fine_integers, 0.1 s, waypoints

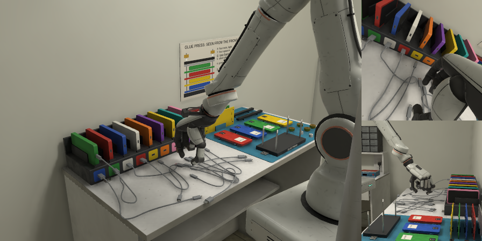R 557 95 51, -4 8 -100, 100 -5 -4, 35, tips 21 27 162, 22 105 164, 9 62 105, -14 57 94, -30 56 85. Base. Camera -317 684 572, 79 -51 -34, -55 -84 -2
55737,9515,5127,-22169,-21029,-494,3462,2126,2748,16180,2172,10506,16351,860,6174,10519,-1389,5668,9402,-3004,5567,8477,0,0,0

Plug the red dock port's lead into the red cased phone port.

59208,10160,5449,-25469,-17818,-742,3535,2126,2651,16177,2183,10582,16332,907,6197,10508,-1393,5670,9396,-2966,5570,8497,59,-71,0
